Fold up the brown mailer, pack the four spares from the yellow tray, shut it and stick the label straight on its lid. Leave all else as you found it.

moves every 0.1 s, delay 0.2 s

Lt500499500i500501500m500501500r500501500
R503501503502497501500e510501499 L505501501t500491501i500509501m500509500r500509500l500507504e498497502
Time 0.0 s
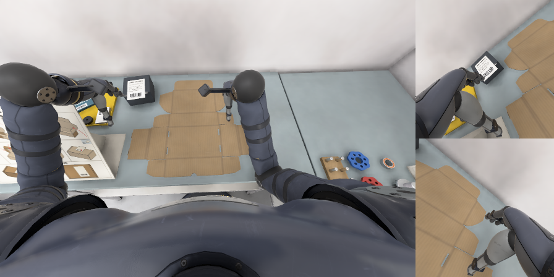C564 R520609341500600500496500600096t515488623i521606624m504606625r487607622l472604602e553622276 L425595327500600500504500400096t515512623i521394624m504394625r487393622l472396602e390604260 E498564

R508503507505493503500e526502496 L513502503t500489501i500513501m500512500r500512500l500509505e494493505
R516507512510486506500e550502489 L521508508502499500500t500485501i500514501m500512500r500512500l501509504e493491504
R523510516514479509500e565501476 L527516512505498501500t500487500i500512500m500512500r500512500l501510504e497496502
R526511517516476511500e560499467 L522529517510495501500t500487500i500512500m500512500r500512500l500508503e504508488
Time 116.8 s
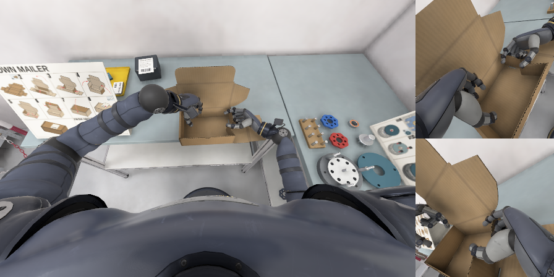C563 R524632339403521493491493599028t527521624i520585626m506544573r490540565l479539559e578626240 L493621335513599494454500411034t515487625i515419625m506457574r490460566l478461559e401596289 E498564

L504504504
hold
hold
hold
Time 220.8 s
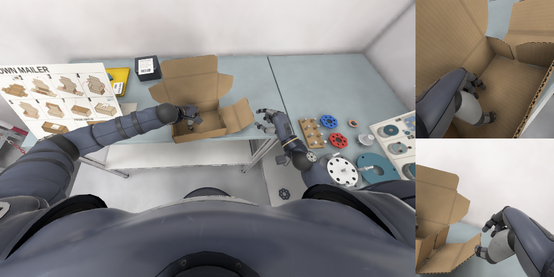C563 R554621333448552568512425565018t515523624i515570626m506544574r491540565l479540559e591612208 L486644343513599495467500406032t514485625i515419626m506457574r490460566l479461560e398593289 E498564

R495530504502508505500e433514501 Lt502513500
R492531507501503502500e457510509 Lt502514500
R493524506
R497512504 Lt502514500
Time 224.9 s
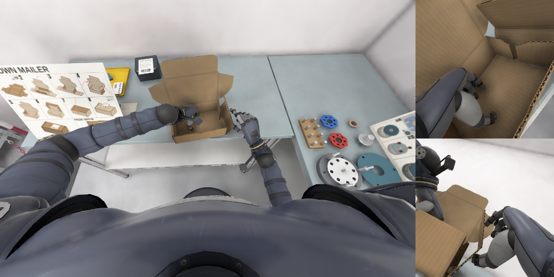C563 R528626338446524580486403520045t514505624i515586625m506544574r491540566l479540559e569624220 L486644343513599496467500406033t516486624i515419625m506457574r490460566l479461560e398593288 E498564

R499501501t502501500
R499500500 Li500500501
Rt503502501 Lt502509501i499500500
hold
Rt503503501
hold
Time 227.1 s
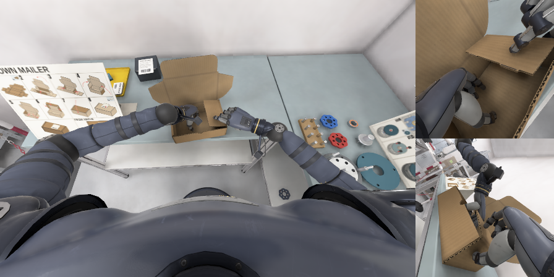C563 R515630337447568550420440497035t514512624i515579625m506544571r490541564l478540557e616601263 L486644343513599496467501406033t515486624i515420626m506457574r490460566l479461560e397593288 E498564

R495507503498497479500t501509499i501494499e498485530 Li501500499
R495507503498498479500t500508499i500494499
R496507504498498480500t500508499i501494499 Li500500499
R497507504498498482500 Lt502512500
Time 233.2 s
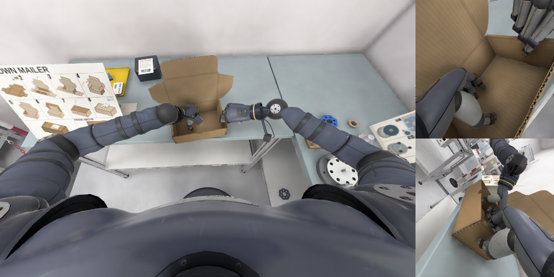C563 R519636340467588535405470486000t515538622i517556624m507545563r490543557l478542551e617592278 L486644343513599495467500406034t514487624i515419625m506457574r490460566l479461560e398593288 E498564

R496503501503500480500t504525489i505475487m500500499r499501498
R497506501503500482500t502518493i503483492m500500498l500501498 Li500502500
R497508501503500485500t503521492i504481491m500500499l500500499 Lt500512500
R499512501501500491500t503526489i504478489
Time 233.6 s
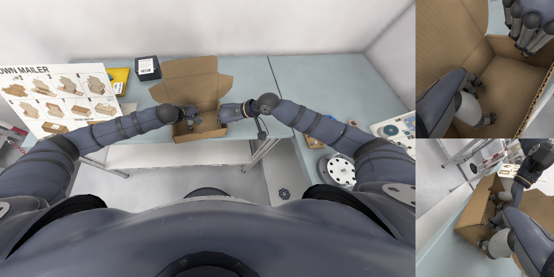C563 R519636340493591540401498486000t516536623i517554623m507545562r490544555l478542550e613590286 L486644343513599495467500406034t515487624i515418625m506457574r490460566l479461560e398593289 E498564

R501516502499500498500t504531485i505475486m500500501r500500501l500499501 L497517495
R502520502498500501500t504535482i506473484
R502522502498500501500t506538479i507469481
R502522502 Li500502500
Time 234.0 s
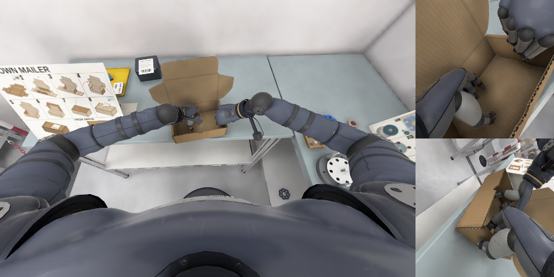C563 R518637341497590543401504486000t515536623i517553622m507546561r490544556l477542551e611591289 L486645343513599496467500406032t514485624i515419625m506457574r490460566l479461560e398593289 E498564

Rt504530486i505477487 Li500502500
Rt501511497i501492497m500500501 Lt501515500
R502521502497499500500t500499500i500501500
hold
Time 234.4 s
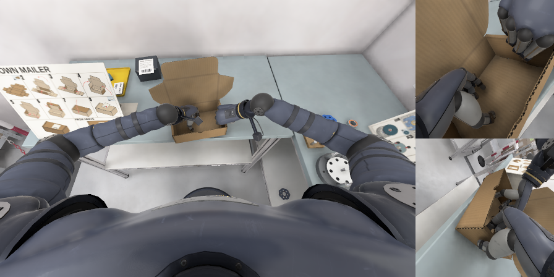C563 R518638341497591542401503486000t514534624i517553622m507546560r490544556l477542551e611591288 L487645343513599496467501406032t514485623i515419625m506457574r490460566l479461560e398593289 E498564

R503519501t501501499i500502500m500500502 Lt501515501
Rm500500502
Rt501503499i500500501m500500504 Lt501515501
Rt501504499m501501505
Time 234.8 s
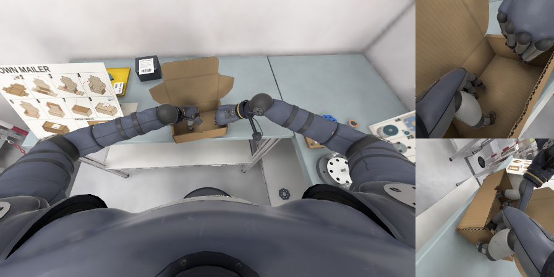C563 R518638341497591542401503486005t514530624i517555622m506545558r490544556l477542551e611592288 L487644343513599496467501406031t515485624i515420625m506457574r490460566l479461560e398593289 E498564

Ri500499500m501501506
Rt501505499
Rt501506499m501501507 Li500499500
hold
Rt501506498m500501508
Rt501501499i499505501m500501508r500499501l500500501
Rt501490499i498517502m500501515r500498503l501499504 Lt501516500
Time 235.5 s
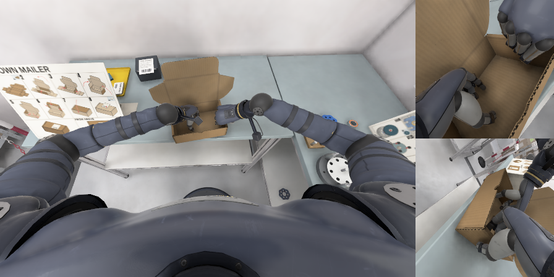C563 R518638341497591542401503486003t514531624i517554623m507545558r490544556l477542551e611592288 L487644343513599496467500406031t515485624i515420625m506457574r490460566l479461560e398593289 E498564

Rt502481500i499524502m500500516r501496505l501499503 Li500498500
Rt501481501i499520502m499502519r500499505l501499504
Rt500489501m499501521r500499503
R504519502498500499500i500504500m499504524r500500502l501498503
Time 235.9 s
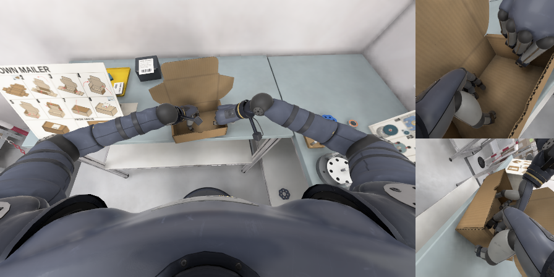C563 R518638341496591542401503486029t516516624i515576625m507544561r490540561l478541554e611592288 L486645343513599496467500406031t515485624i515420625m506457574r490460566l479461560e398593289 E498564

R503520502t499500500i500502500m499505524r500500502l501498503 Lt501517500
Rm499507524r500500502l501499503
R503522503m499508524r500500502
R504520504m499507519r500500502
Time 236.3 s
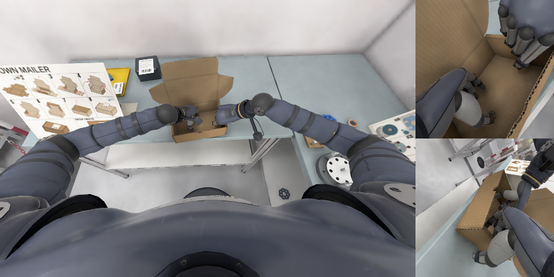C563 R518639340496591542401503485037t515512624i515581625m506547577r490540564l479539558e612591288 L486644343513599496467501406032t515485623i515419625m506457574r490460566l479461560e398593289 E498564

R504508503498500501500m498505516r500500502l500500501
R504501503498500504500m498505515 Li500498501
R504491505498500506500 Lt501515501
R504482504498500506500i498499500m501500508 Lt501514501
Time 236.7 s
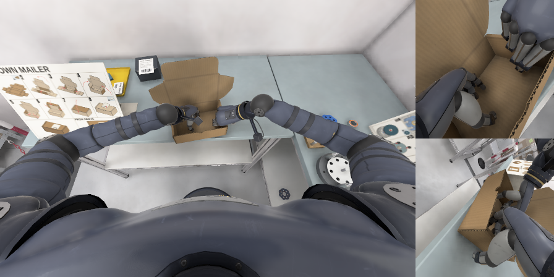C563 R518637340493591540401499485039t515512624i519583626m504551586r490540566l479539559e612591287 L487644343514599496466501406033t515486623i515420625m506457574r490460566l479461560e398593289 E498564

R503474502498501506500i499498500m500497504
R504469498498504504500m499495492 Lt500512500i499496500
R506469498497510501500m499495489 Li499494500
R512479502495523500500m499496489
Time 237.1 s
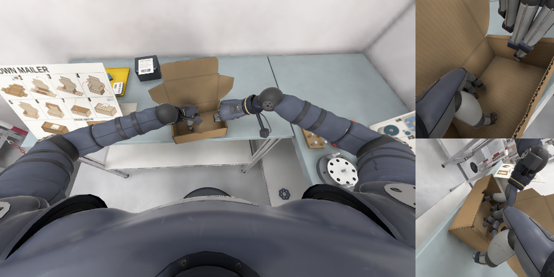C563 R520626339489591539401493488037t515512624i519581626m504548590r490540566l479539560e616587285 L486644343513599496467501406033t515487624i515422626m506457574r490460566l479461560e397593288 E498564

R518490507492535500500m499498493
R521495511491541501500m500499496 Lt500512500i499494499
R521496513491543501500
R519496514490543502500m501499498
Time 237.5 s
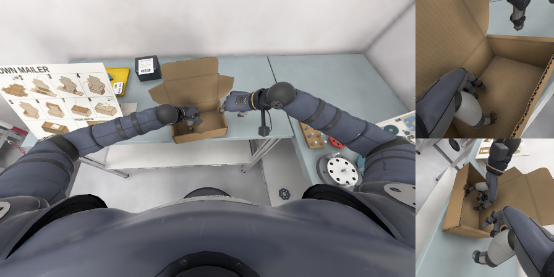C563 R529619341507596528410494543035t515512624i518581626m504544577r490540566l479539560e618587283 L486644343513599496467500406034t515487624i515418625m506457574r490460566l479461560e397593288 E498564

R517496515488540506500m500499498
R516498514485531516500i498499500m501500498 Li501499501
R515501512483522527500 Li501500501
R516503511482516535500m501500499 Lt500511501
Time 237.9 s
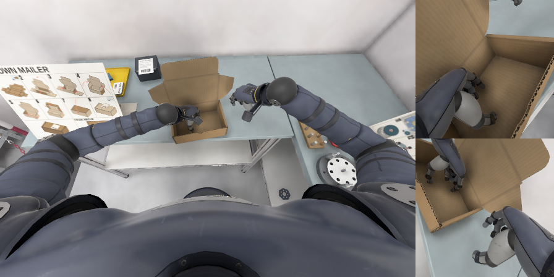C563 R537618346498600504445495584035t515512624i517581626m504544575r490540566l479539560e616590282 L487644342513599495467500406035t516487624i515416625m506457574r490460566l479461560e398593288 E498564

R516502511482513539500i499500500 Li501501500
R515502511483513540500m501500500 Lt500510501
R513503512484513539500i499500500m501500500 Li500502500
R510503516485512535500
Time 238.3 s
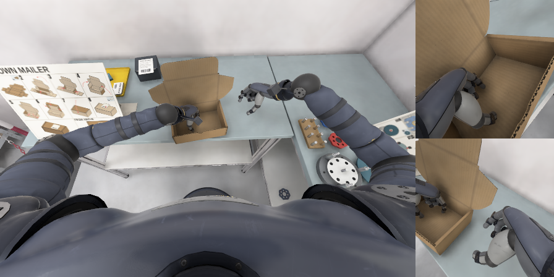C563 R541618349448584486465494593035t515512624i516581626m505543574r490540566l479539560e623589270 L486644343513599495467500406035t516487624i515417625m506457574r490460566l479461560e398593288 E498564

R504502521487510530500 Li500502500
R495501532492506519500 Lt500510501i500503500
R488501540497503508500
R488500532499501502500 Li500503500
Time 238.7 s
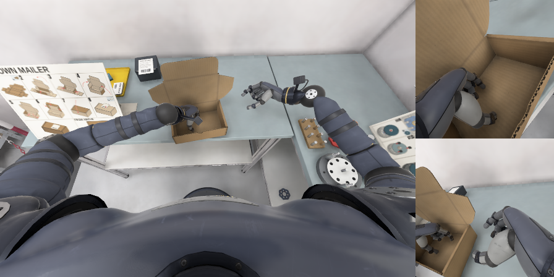C563 R541617361415550484481500598035t515512624i515581626m506544575r490540566l479539560e617598269 L486644343513599495467500406034t515487624i515418625m506457574r490460566l479461560e397593289 E498564

R492500518 Lt500509500
R497500508 Li500502500
hold
Lt499509500
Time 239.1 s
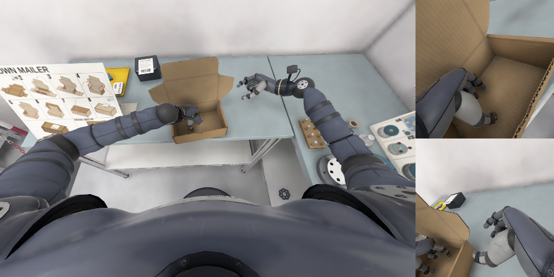C563 R538616367415550484481500598035t515512624i515581626m506544575r490540566l479539560e611600277 L486644343513599495467500406034t515487624i515419625m506457574r490460566l479461560e398593288 E498564

Li500502500
Lt499508500
hold
R495501500498499499500 Lt499508501
R488500499495496496500
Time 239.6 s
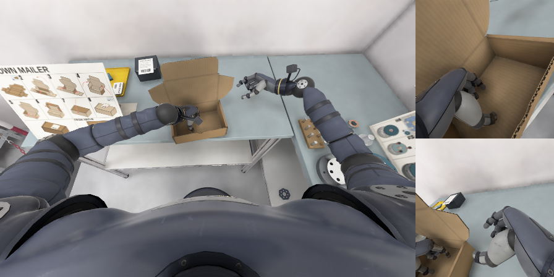C563 R538616367415550484481500598035t515512624i515581626m506544575r490540566l479539560e611600277 L486644343513599496467500406034t515487624i515419625m506457574r490460566l479461560e398593288 E498564

R479498498492492494500
R470497497489488491500 Lt499508501
R472498495489489491500
R483498493493494494500
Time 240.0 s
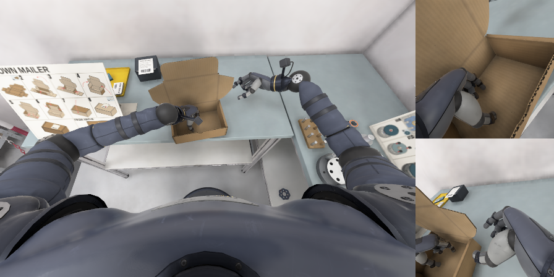C563 R528615364424555466469516594035t515512624i515581626m506544575r490540566l479539560e608597285 L486644343513599495467500406033t515487624i515420625m506457574r490460566l479461560e398593288 E498564

R494500489497500497500
R499501483499507499500 Lt499508500
R497502478500513500500
R491503473500518500500
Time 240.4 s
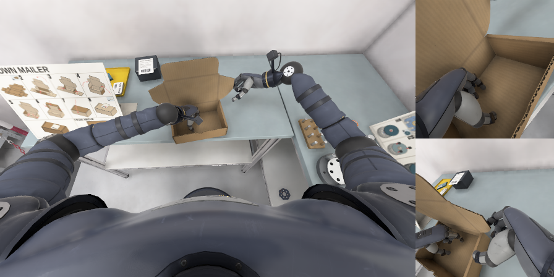C563 R526615358424556467474521594035t515512624i515582626m506544575r490540566l479539560e609595285 L486644342513599495467500406033t515487624i515420625m506457574r490460566l479461560e398593288 E498564

R482502473499520500500
R472500476499520500500
R466498485500520500500i500495499 Li501500500
R462497495500520501500i501495499
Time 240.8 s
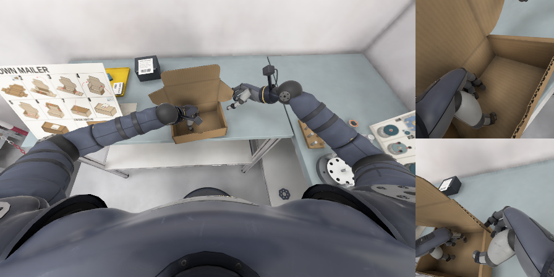C563 R519615349419557488500521598036t515512624i514584625m506544575r490540566l479539560e614598274 L486644343513599495467500406034t515487624i515420625m506457574r490460566l479461560e397593288 E498564

R464497505500516501500i501494500 Lt499507501i500499501
R468499513500509500500i502495500
R476502516500503500500
R484503515i502499500
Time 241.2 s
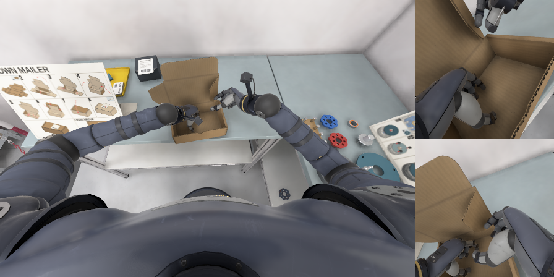C563 R506614350418556508523521595034t515512624i514579625m506543574r490540566l479539560e599610276 L487644343513599495467500406033t515486624i515420626m506457574r490460566l479461560e398593289 E498564

R492502511i501501501 Lt499508500i500500499
R497502506i501502501
Ri500503501
Ri500504500
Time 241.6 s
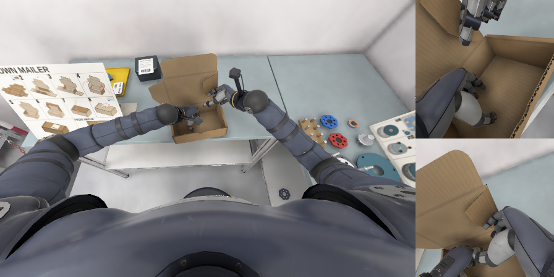C563 R501614354417556508523521595033t515513624i516577625m506543574r490540566l479539560e594611279 L486644342513599495467500406033t515486624i515419625m506457574r490460566l479461560e398593288 E498564

Ri500504500
R500501501i500505500 Li501500500
R506501496
R514500488i499505500
R523501487500496500500 L497516496i500500501
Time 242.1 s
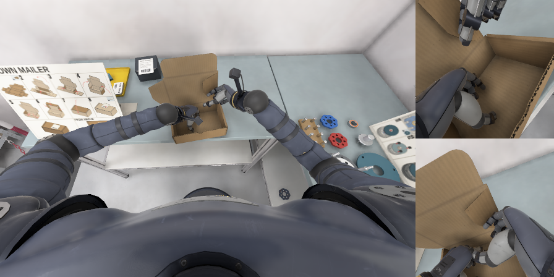C563 R503614352417556508523521595034t515513624i516580625m506543574r490540566l479539560e596611278 L487644342513599495467500406033t515486624i515419625m506457574r490460566l479461560e398593288 E498564

R532503492500487500500 L497514496
R535501492499484500500 L495507497
R532496487500489500500i500499500 L492496498
R521494482503491497500i500498500 L491480499
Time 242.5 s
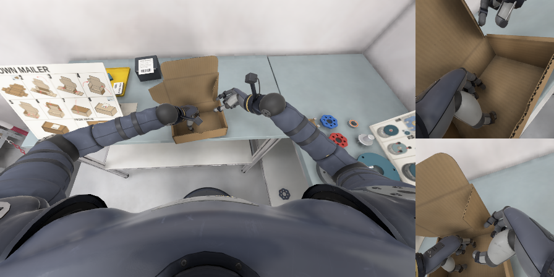C564 R515615346417556496509521597036t515513624i515583625m506543574r490540566l479539560e612602272 L486644342513599495467500406035t515487624i516418626m506457574r490460566l479461560e397593288 E498564

R509495482508488491500 L493461498t500498500
R501497485512483486500 L492455496500498500500t501495500e489480506
R497499487515479483500 L488459495500494500500t501494500e488480504
R495499488517478480500 L481469494499488500500
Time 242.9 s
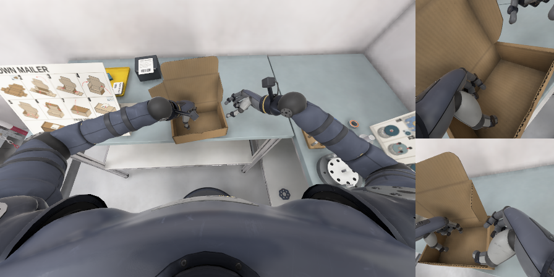C564 R521613338430570487489507599035t515512624i515581625m506543574r490540566l479539560e621592270 L482628340513599496469500405037t515490625i515419626m506457574r490460566l479461560e393587289 E498564

R493499488518477479500 L471484492498481501500
R486499489516477480500 L466494491498476501500
R476500493512479481500 L465498491498475501500
R469502497509481481500e468503543 L472499493498480501500
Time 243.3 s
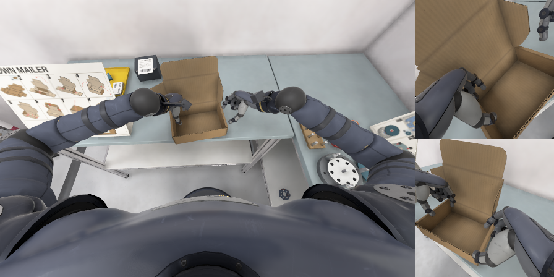C564 R518613333460591488455492589035t515512624i515581625m506543574r490540566l479539560e619589278 L469621337514599498500498400035t515488624i515419626m506457574r490460566l479461560e387583285 E498564

R464504501506482481500e460502547 L482501497499488501500
R464508508504485484500 L492501499499494501500
R465515516503491490500 L497501499
R471524520502496495500
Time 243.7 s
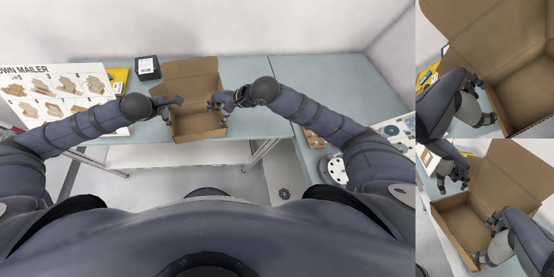C564 R503616335487599490433499574035t515512624i515581625m506543574r490540566l479539560e603591296 L463621335513599499516496401035t515488624i515419626m506457574r490460566l479461560e385583281 E498564

R480532519
R488539516500500500500
R495544511500500501500 L501500500
R499541506
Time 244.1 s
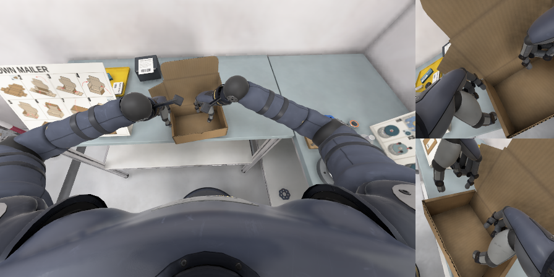C564 R495629342491599490431501573035t515512624i515581625m506543574r490540566l479539560e591595301 L462621335513599498516496401035t515488624i515419626m506457574r490460566l479461560e385583281 E498564

R501532503
R501524501
R500518500
R500511500
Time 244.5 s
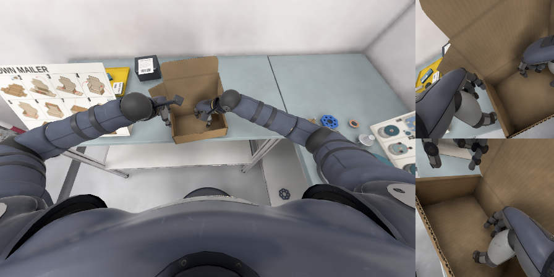C564 R495644344490599490431500573035t515512624i515580625m506543574r490540566l479539560e589600297 L462621335513599498516496401035t515488624i515419626m506457574r490460566l479461560e385583282 E498564

R501511499
R501512500
Rt501502501
hold
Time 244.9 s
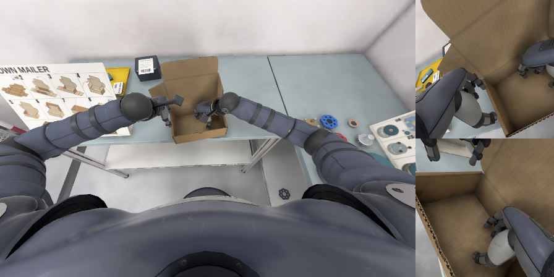C563 R494644345490599491431500573036t515511624i515580625m506543574r490540566l479539560e589601298 L462621335513599499516497401035t515488624i515419626m506457574r490460566l479461560e385583282 E498564

Rt501504501
Ri500502501
Ri500503501
Rt501504500
Rt501505500 L499500501
Ri500504500
Rt501505500
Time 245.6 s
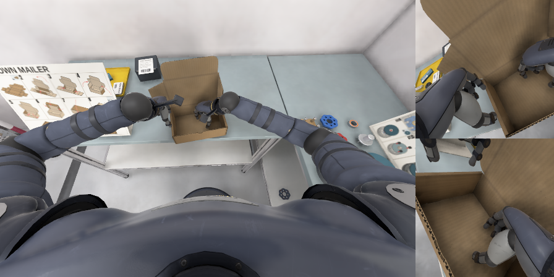C563 R494644345490599491431499573035t515511624i515579626m506543574r490540566l479539560e589601298 L462621335513599499516497401035t515488624i515419626m506457574r490460566l479461560e385583282 E498564

hold
Rt501505500i500504500
Rt501506500 L500502502
L500507503
L501511504
L501512504
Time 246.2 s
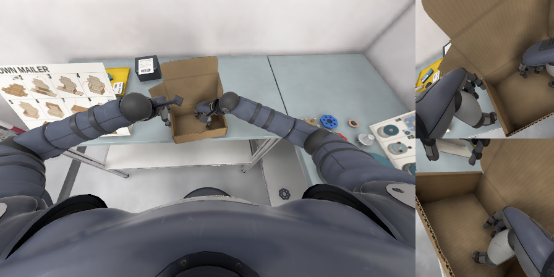C563 R494644345490599491431500573035t515512624i515580625m506543574r490540566l479539560e589601298 L462622335513599499516497401035t515488624i515419626m506457574r490460566l479461560e385583282 E498564

Rt501506500 L501512504
L500512503
L500512501
Rt501506500i500504500 L499516500i500498500
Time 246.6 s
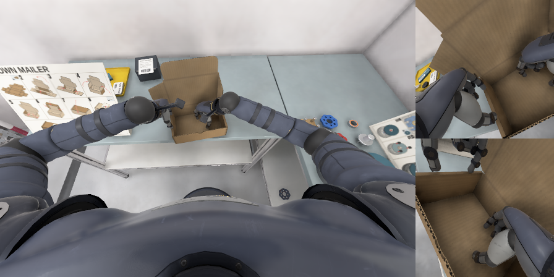C563 R495644345490599491431500573035t515512624i515581625m506543574r490540566l479539560e589601298 L463625336513599499516497401034t515488624i515420626m506457574r490460566l479461560e385585282 E498564

Ri499503500 L499518501
L499518501
R500512501 Li500497500
Ri500502500 L499518500
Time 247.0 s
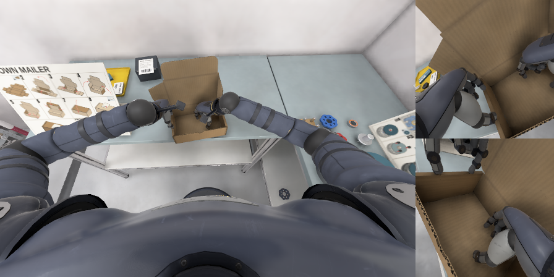C563 R495644346490599491431500573034t514513624i515582625m506543574r490540566l479539560e588601299 L463626337513599502516500401034t515488624i515421625m506457574r490460566l479461560e385586282 E498564

Lt500499500
Li499496501
Rt502504501i500501500
Ri501501500 Li500496501
Rt503504501i501500500 Li500495501
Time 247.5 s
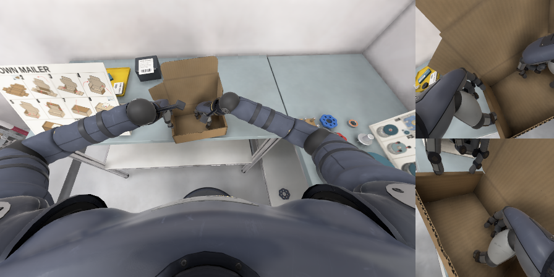C563 R495644345490599491431500573034t514514624i514583625m506543574r490540566l479539560e588601299 L463626337513599502516499401034t514488624i515421625m506457574r490460566l479461560e385586282 E498564

Rt503503500i501499500
Ri500498500 L498519500t501499501
L498520500t501498501
Ri500497500 L498521500i500494502
L497522500
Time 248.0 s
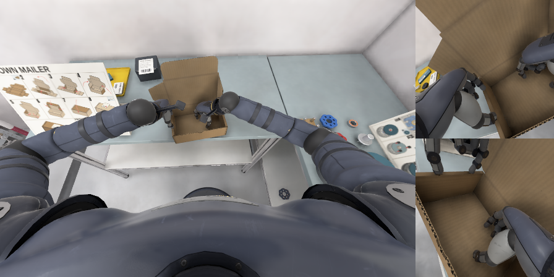C563 R494644346490599491431500573035t514514624i515583625m506543574r490540566l479539560e588601299 L463626337513599502516499401034t515487624i515421625m506457574r490460566l479461560e385586282 E498564

Rt503503500i500497500 Le500502498
L498523500i501493500
Rt503502500i499497500 Li501492500
Rt503502501
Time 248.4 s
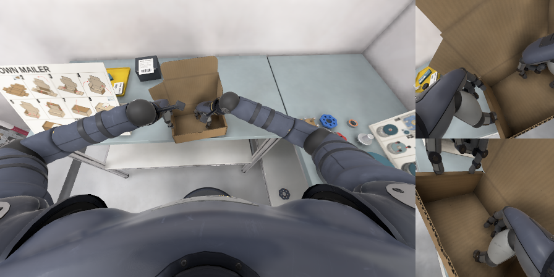C563 R494644346490599491431500572034t514514624i515582625m506543574r490540566l479539560e588601299 L463626337513599502516500401033t515487625i515421626m506457574r490460566l479461560e385585282 E498564

hold
Rt504502501i500497500 Li500492500
L498523501
Li500492500
Rt504501500 Li500492500
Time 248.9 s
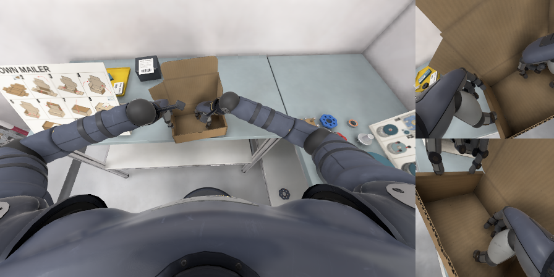C563 R495644346490599491431500573033t515514625i515580625m506543574r490540566l479539560e588601299 L463626337513599501516499401033t515487625i515420625m506457574r490460566l479461560e385585282 E498564

Ri501499500 L498521501
Rt504500500 L498518501i500491501
Ri501500501 L498514501t500500499
L498509501
Ri500501501 L498505501
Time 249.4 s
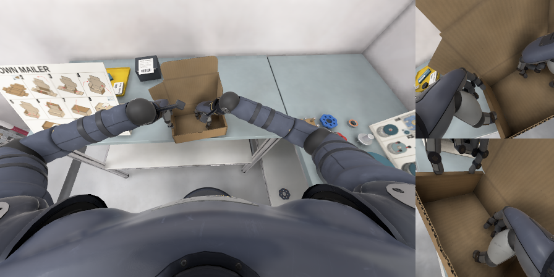C563 R495644346490599491431500573033t515513624i515579625m506543574r490540566l479539560e588601299 L463626337513599501516499401033t515486625i515420625m506457574r490460566l479461560e385585282 E498564

Ri500502500 L498500502t500501500i500492500
Rt503502501i500503500 L496491503
Ri500504500 L495484502i500501500
Ri499505500 L497488501i500506499
